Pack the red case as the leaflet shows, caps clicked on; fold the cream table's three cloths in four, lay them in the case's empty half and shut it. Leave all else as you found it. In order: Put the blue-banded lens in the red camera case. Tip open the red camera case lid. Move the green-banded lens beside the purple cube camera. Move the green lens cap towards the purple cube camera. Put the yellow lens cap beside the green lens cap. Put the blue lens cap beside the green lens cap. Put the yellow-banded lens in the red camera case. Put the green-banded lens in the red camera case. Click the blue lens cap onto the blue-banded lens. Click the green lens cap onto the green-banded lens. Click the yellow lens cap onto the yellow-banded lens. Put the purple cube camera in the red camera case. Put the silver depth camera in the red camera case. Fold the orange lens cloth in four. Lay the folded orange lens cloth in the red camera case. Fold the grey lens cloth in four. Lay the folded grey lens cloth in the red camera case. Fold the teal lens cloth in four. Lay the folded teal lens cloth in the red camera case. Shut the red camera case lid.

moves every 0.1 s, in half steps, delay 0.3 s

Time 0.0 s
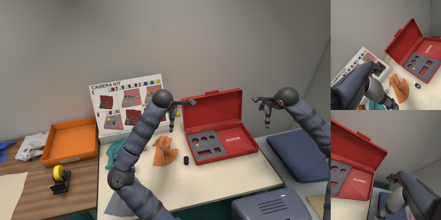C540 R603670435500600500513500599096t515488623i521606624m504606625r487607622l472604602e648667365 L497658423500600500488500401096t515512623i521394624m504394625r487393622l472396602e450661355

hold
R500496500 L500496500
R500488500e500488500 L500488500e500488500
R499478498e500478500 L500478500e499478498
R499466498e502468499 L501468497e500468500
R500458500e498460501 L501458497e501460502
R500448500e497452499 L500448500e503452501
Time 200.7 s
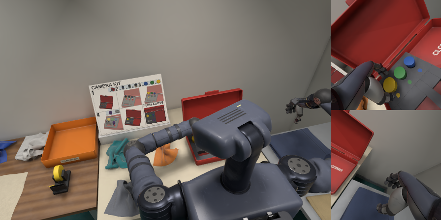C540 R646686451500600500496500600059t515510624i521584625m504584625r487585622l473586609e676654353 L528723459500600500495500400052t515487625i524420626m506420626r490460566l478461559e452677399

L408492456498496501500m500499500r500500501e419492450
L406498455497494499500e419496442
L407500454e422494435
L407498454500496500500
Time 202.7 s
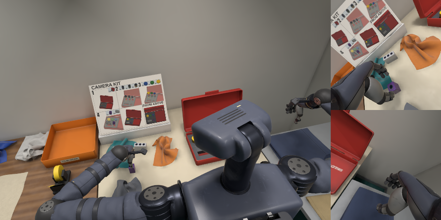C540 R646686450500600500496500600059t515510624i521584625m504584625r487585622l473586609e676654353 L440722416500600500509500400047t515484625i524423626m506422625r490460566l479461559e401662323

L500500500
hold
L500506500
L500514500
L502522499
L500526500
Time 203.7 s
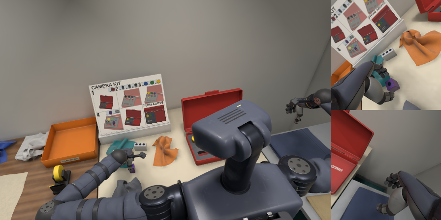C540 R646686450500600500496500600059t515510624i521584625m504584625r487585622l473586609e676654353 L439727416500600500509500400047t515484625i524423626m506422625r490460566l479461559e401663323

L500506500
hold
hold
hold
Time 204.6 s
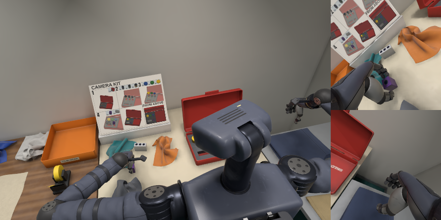C540 R646686450500600500496500600059t515510624i521584625m504584625r487585622l473586609e676654353 L439732416500600500509500400042t515482625i524426626m506425625r490460566l479461559e401664324

Lt500495500i500506500m500505500
Lt500495500i500506500m500505500
Lt500499499i500501499m500505500
Lt500498499i500503499m500501500
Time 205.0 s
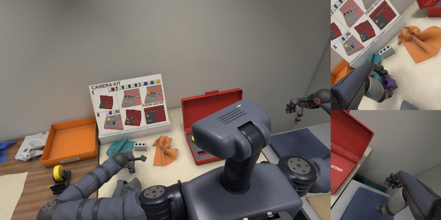C540 R646686450500600500496500600059t515510624i521584625m504584625r487585622l473586609e676654353 L439732416500600500509500400028t515476625i524434626m506432625r490460566l479461559e401664324

Lt501492498i499505499m500501499r500500499
Lt501485497i499507499m500503498r500500497l500500498
Lt502482496i499508498m500506498
Lt502484496i499509497r500500497l501500497
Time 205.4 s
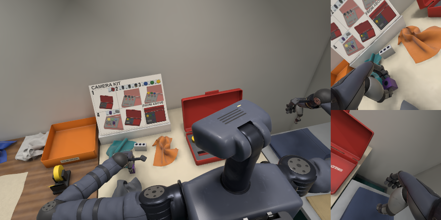C540 R646686450500600500496500600059t515510624i521584625m504584625r487585622l473586609e676654353 L439732416500600500509500400026t515476624i524435626m506434625r490460566l479461559e401664324

Lr500500497
Lr500500497l501499497
Lr500500497
hold
Lm499506497r500499497l500500498
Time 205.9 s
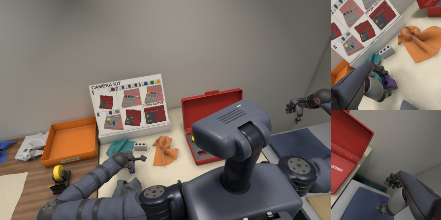C540 R646686451500600500496500600059t515510624i521584625m504584625r487585622l473586609e676654353 L439732416500600500509500400024t515474624i525435626m507434625r490460562l480461556e401664324

hold
L502486499
L502462499m500506498r499499498l500499499
L505436502
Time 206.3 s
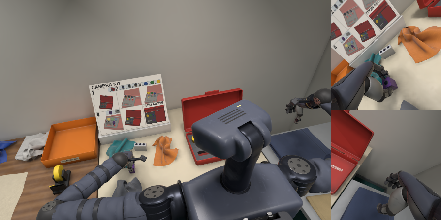C540 R646686450500600500496500600059t515510624i521584625m504584625r487585622l473586609e676654353 L439732416500600500509500400024t515474624i525435626m506434625r490459558l479460553e401664324

L515418503
L541426510r500499499l500499499
L572458516498498501500e501510561
L593486521498496501500e506520588
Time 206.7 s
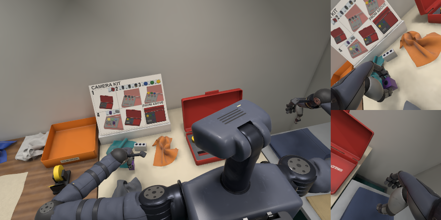C540 R646686450500600500496500600059t515510624i521584625m504584625r487585622l473586609e676654353 L440720416500600500510500400024t515474624i525435626m506434625r490459557l479459552e401661323

L598496522500496500500e514526597
L600500521e524530603
L600500521500498500500e534530609
L600498521e540526608
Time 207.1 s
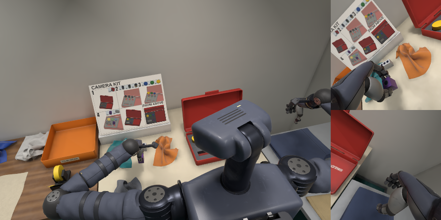C540 R646686451500600500496500600059t515510624i521584625m504584625r487585622l473586609e676654353 L458714420500600500512500401024t515474624i525435626m506434625r490458556l478458551e402665339

L598498522500496500500e551524609
L598500522e561522606
L600500521500498500500e567520600
L599498520500498500500e575516594
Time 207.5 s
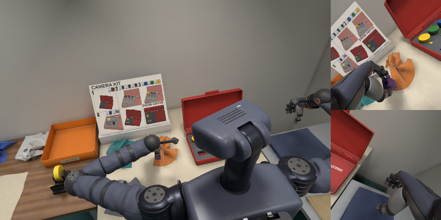C540 R646686451500600500496500600059t515510624i521584625m504584625r487585622l473586609e676654353 L480714425500600500514500401024t515474624i525435626m506434625r490458556l478458551e411671362

L597498520500496500500e580514586
L598498522e588512580
L600500521500498500500t503485496r500499499e591510572
L599500520500498500500e593506564
